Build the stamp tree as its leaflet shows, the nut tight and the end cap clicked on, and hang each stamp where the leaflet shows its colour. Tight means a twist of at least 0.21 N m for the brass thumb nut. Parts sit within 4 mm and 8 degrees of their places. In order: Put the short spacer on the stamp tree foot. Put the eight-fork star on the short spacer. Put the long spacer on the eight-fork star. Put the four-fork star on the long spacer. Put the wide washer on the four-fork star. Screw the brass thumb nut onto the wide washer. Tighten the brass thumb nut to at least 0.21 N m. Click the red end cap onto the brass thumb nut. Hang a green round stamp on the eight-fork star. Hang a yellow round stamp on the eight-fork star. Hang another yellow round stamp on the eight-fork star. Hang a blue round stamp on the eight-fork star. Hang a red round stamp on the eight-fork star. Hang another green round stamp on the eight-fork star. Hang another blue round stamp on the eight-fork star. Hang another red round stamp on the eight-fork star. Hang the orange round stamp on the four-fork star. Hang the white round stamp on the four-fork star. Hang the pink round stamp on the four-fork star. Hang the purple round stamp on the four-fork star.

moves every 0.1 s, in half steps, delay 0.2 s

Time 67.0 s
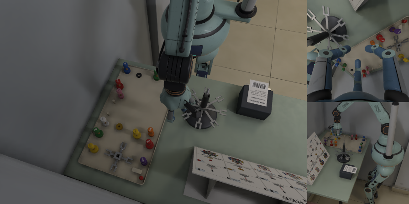C563 R504674327502600499401502483042t500471646i525514647m475514647e520553392

R414554456
R414552456
R414550456
R413550455501500503500
R415550454
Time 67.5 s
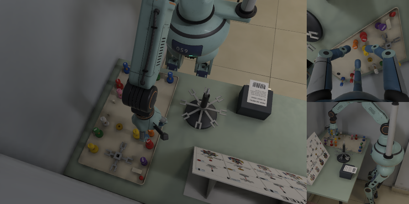C563 R480689315502600500402501483042t500471646i525514647m475514647e507569379

R415550454
R415550454
R419548456
R422550458
R447544471
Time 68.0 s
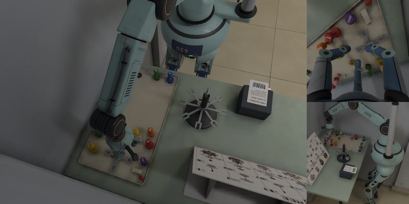C563 R457702304501600501402501483042t500471646i525514647m475514647e493591369

R474536485
R492518493
R498508499
R500502500499502502500
R500500500
